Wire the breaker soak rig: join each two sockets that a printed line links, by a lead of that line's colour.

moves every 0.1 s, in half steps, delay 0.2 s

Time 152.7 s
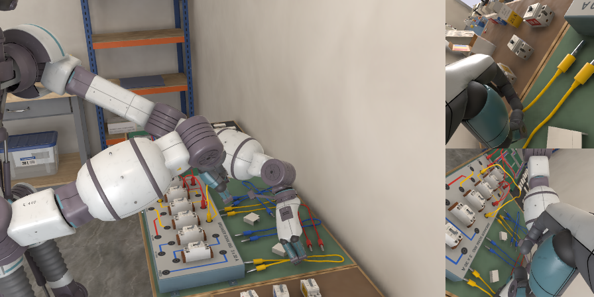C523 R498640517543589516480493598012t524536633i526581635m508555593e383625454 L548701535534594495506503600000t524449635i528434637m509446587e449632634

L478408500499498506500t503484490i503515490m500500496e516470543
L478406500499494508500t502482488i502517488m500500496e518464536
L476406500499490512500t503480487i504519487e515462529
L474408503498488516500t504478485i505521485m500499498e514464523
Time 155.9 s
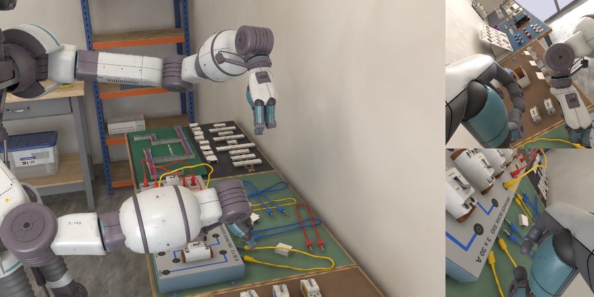C523 R514686534543589516480493598012t524536633i526581635m508555593e393641474 L522613546501600497475503597000t522448632i530435635m509445582e458599660

R500476498 Lt501502500i500498500m500500505
R495444492 Lt501508501i499492501m500500507
R485428467 Lt501514502i498487501m499501509
R470436441 L500502500t501512500i498488500m499500507
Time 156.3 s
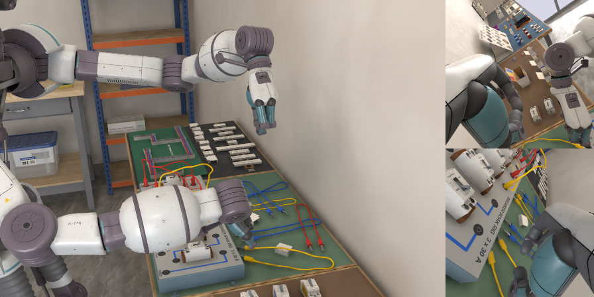C523 R514682533543589516480493598012t524536633i526581635m508555593e393639473 L522613546501600497475503597000t522451632i529433635m509445584e458599660

R462448421e464474443 L506530495i499493500m500500505
R460454418e460474444 L513560487500502500500
R467462427e465480453 L520588482500504500500
R474472444 L524600482500506500500t500500501i499501500
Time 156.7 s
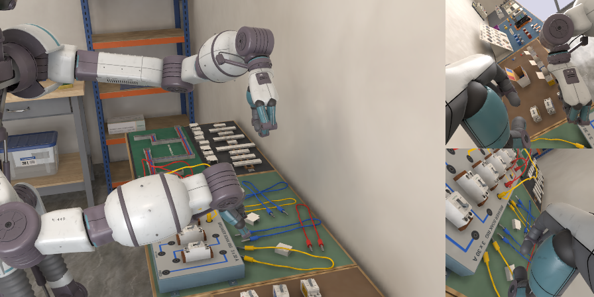C523 R507669521544589515480493598012t524536633i526581635m508555593e386634461 L523617546501600497475503597010t524463633i527420635m509446592e458602659

R485484469 L524606482500508500500
R497492488 L524602483498508498500t500499501
L524602482498506498500i500501500e491536469
L524606482500506498500e490532465
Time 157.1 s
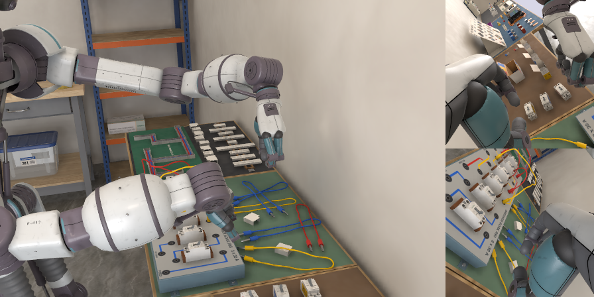C523 R502663510543589516480493598012t524536633i526581635m508555593e382632456 L528638541500600497480503598010t524464633i526420636m509446593e456612653

L524602480500508498500
L522606482500506500500
L522606482500506498500
L522604484
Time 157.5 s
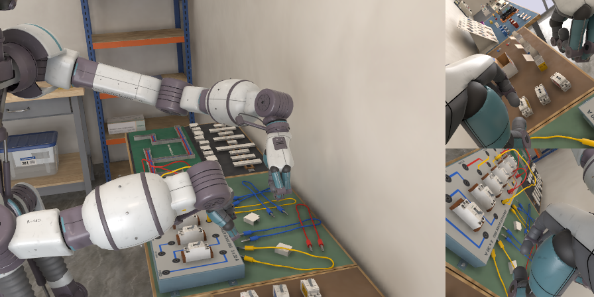C523 R502663511543589516480493598012t524536633i526581635m508555593e382632457 L533661537500600496486504599009t524463634i526421636m509446593e454619643

L517604488500502498500
R498500500 L509606493
L506594495e488522465
L502574498
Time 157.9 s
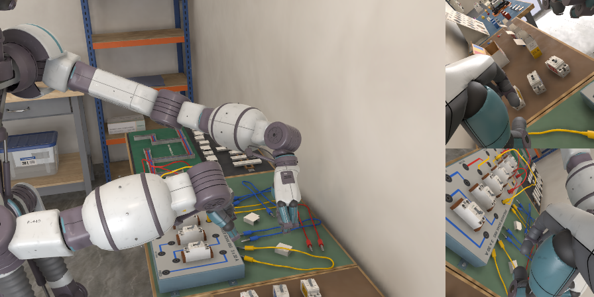C523 R502663511543589516480493598012t524536633i526581635m508555593e382632457 L537685534500600496489504599009t524463634i526421636m509446593e451626631

L502540500
L500516502
hold
hold
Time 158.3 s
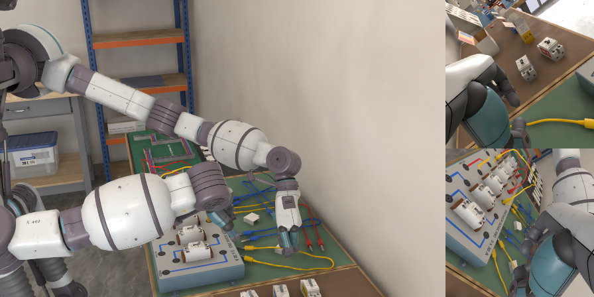C523 R502663510543589516480493598012t524536633i526581635m508555593e382632456 L538698534500600496489504599009t524463634i526421636m509446593e449628628

hold
hold
hold
R500502498
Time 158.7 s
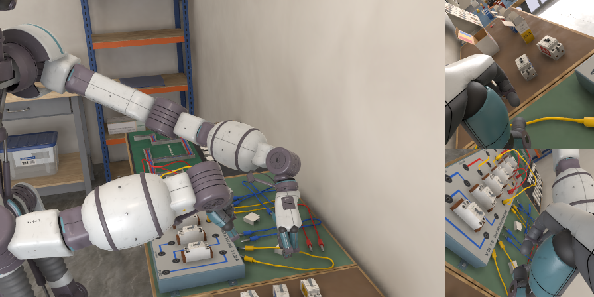C523 R502663511543589516480493598012t524536633i526581635m508555593e382632456 L538698534500600496489504599009t524463634i526421636m509446593e449628628

hold
hold
hold
L488522499
L476544500
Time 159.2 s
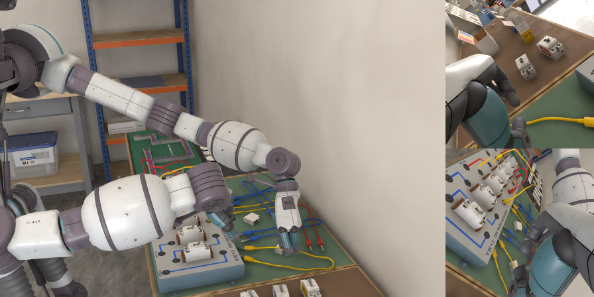C523 R502664510543589516480493598012t524536633i526581635m508555593e381632456 L538698534500600496489504599009t524463634i526421636m509446593e449628628

L474556503
L484548504
R502496500 L490536501
R500500500 L494526501
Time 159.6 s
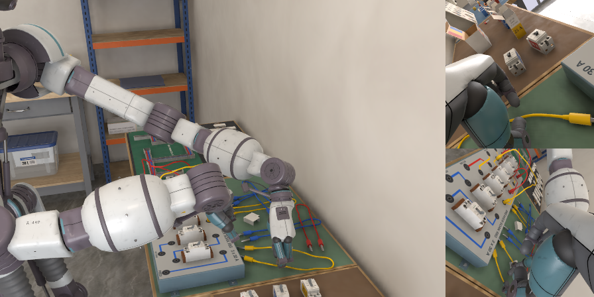C523 R502664510543589516480493598012t524536633i526581635m508555593e381632456 L533708534500600496489504599009t524463634i526421636m509446593e447635630

L500514500
hold
Lt500499500
L500502500
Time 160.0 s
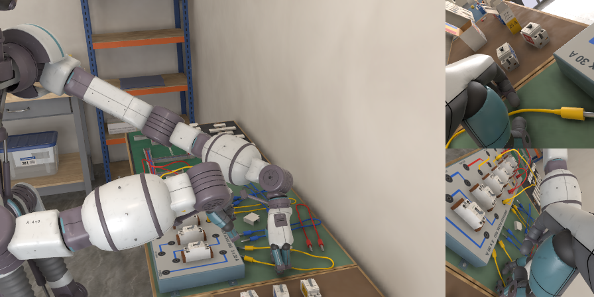C523 R502663510543589516480493598012t524536633i526581635m508555593e381632456 L533712534500600496489504599009t524463634i526421635m509446593e446636628

Li500502500
Lt500496500i500505500
hold
Lt500496500i500505500
Lt500497500i500505500
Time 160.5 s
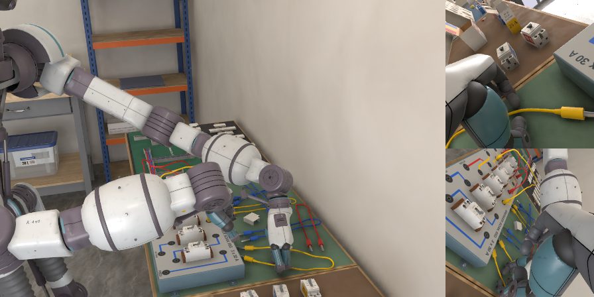C523 R502664510543589516480493598012t524536633i526581635m508555593e382632457 L533712534500600496489504599005t524460634i526425636m509446593e446636629

Lt500497500i500505500
Lt500497500i500505500
Lt500496500i500505500
Lt500496500i500505500
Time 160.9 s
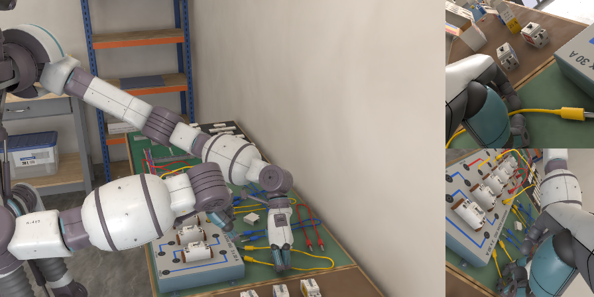C523 R502664510543589516480493598012t524536633i526581635m508555593e382632457 L533712534500600496489504599000t524457634i527430636m509446593e446636629

Lt501496500i501505500
Lt501495499i501505499
Lt500495499i501505499
Lt500498499i500502499
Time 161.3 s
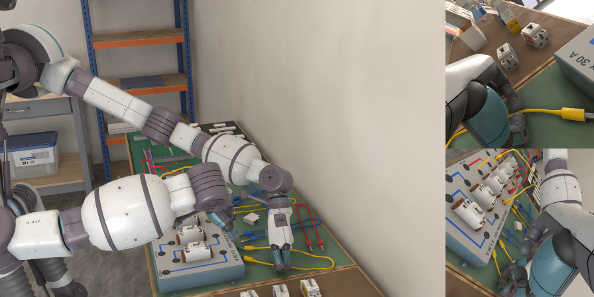C523 R502664510543589516480493598012t524536633i526581635m508555593e381632456 L533711534500600496489504599000t524454634i528433636m509446593e446636628

Lt501491495i502509495m500500498
Lt502483490i503516490m500501496
Lt504477485i505522484
Li504520486m500500496
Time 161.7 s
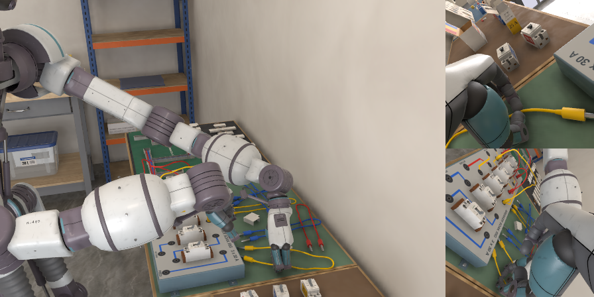C523 R502664510543589516480493598012t524536633i526581635m508555593e382632457 L533712534500600496489504599000t525452633i529436635m509446591e446636629

Lt503478487m500500496
Lm500500496
Lm500500496
Lm500500496
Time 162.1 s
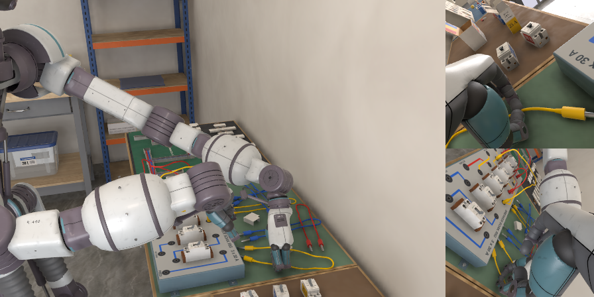C523 R502663510543589516480493598012t524536633i526581635m508555593e382632456 L533712534500600496489504599000t525451633i528437634m509446586e446636629

L500498500m500500496
L500486500m500500496
L500470500m500499497
L500450500
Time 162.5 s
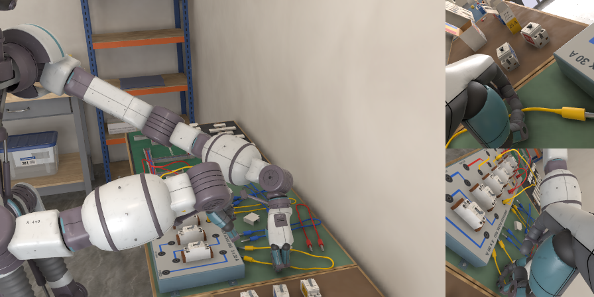C523 R502664510543589516480493598012t524536633i526581635m508555593e382632456 L533711534500600496489504599000t525451633i528437634m509446581e446636629

L500434500m500498499e515478529
L500420502500496502500e518472536
L503412506500492502500m500499499e518470538
L503408506500490502500
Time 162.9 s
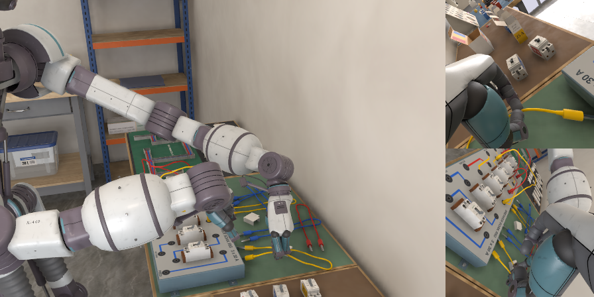C523 R502664510543589516480493598012t524536633i526581635m508555593e382632456 L533697534501600497487504599000t525451633i528437634m509444579e449632636

L501406510500490500500
L499408514500490500500
L496410519500490502500
L492408523500492502500
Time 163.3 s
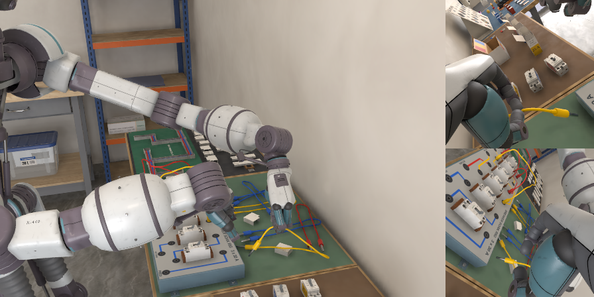C523 R502664510543589516480493598012t524536633i526581635m508555593e382632456 L533676537501600497480503598000t525451633i528437634m509444578e452625645

L489412527e511464545
L485414530500498500500
L485412532
L485414532500500502500
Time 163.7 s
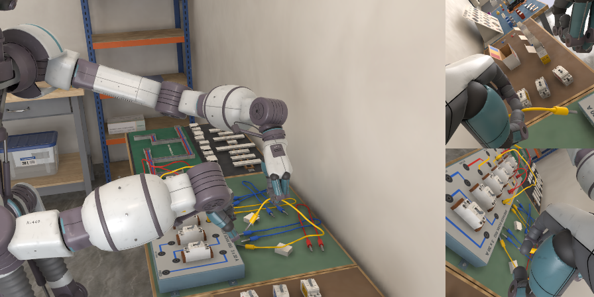C523 R502664510543589516480493598012t524536633i526581635m508555593e382632456 L531657542502600497475503597000t525451633i528437634m509444578e454618655

L483416534
L479420536
R500504504 L478422538e502466542
R505514530 L477432536
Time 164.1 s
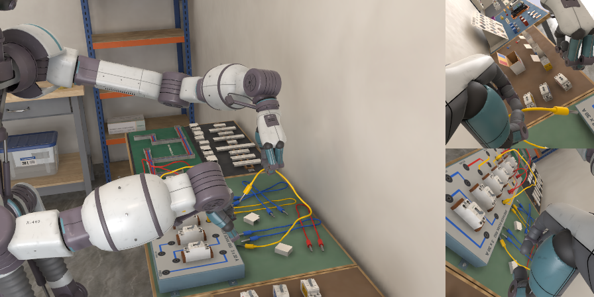C523 R502664510543589516480493598012t524536633i526581635m508555593e381632456 L527638550502600497475503597000t525451633i528437634m509444578e455612663

R508528558 L481446532
R512542579 L482458526
R515544587 L486460525
R515544591e524522538 L486462523
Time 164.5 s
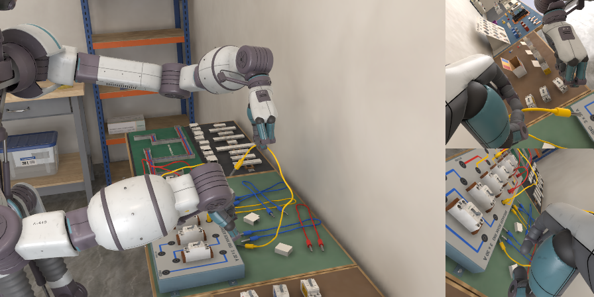C523 R504670521543589516480492598012t524536633i526581635m508555593e384636461 L523625557501600497475503597000t525451633i528437634m509444578e455607671

R513546591 L486462523
R511546591 L484462524
R511546589 L486462521
R511538575 L488468519
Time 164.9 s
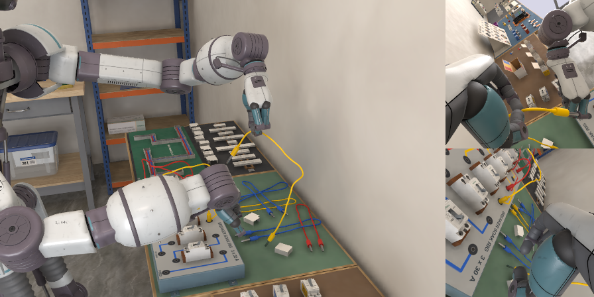C523 R507680541543589516480493598012t524536633i526581635m508555593e390641471 L520617562501600497475503597000t525451633i528437634m509444578e455604675

R510528555 L490472517
R505516530 L495484509
hold
hold
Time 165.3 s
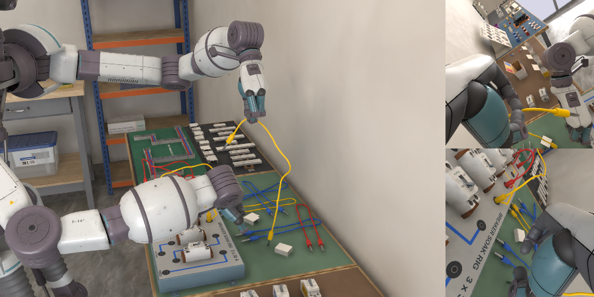C523 R509686554543589515480493598012t524536633i526581635m508555593e393645478 L518611566501600497475503597000t525451633i528437634m509444578e454602678

hold
hold
hold
R498500502
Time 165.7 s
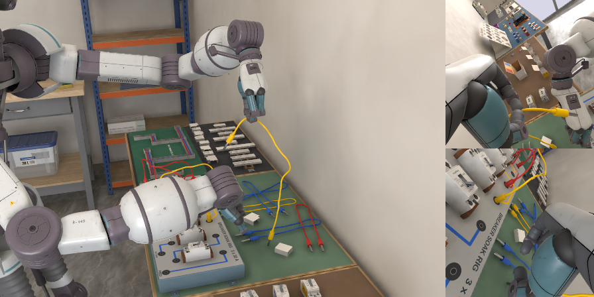C523 R509686553543589516480493598012t524536633i526581635m508555593e393645478 L517611566501600497475503597000t525451633i528437634m509444578e454602678

R498500502
hold
hold
hold
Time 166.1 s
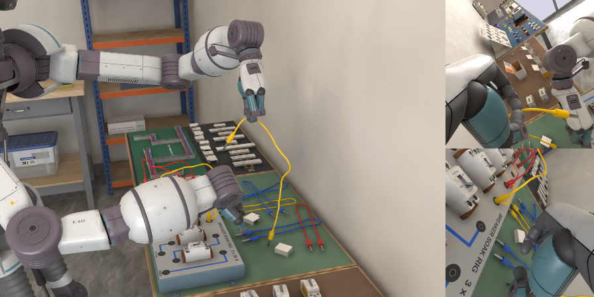C523 R509686554543589516480493598012t524536633i526581635m508555593e393645478 L517611566501600497475503597000t525451633i528437634m509444578e454602678

hold
hold
hold
hold
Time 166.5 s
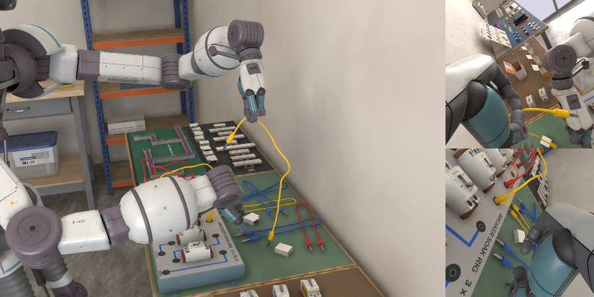C523 R509686554543589516480493598012t524536633i526581635m508555593e393645478 L517611566501600497475503597000t525451633i528437634m509444578e454602678

hold
hold
hold
hold
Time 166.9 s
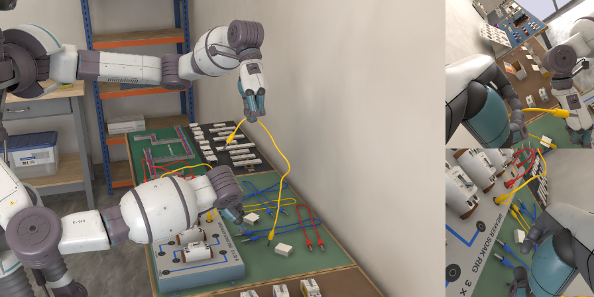C523 R509686554543589516480493598012t524536633i526581635m508555593e393645478 L517611566501600497475503597000t525451633i528437634m509444578e454602678

R522502498507502491500
R544506494514504482500
R549510491520506478500
R549510491520506476500e490528517
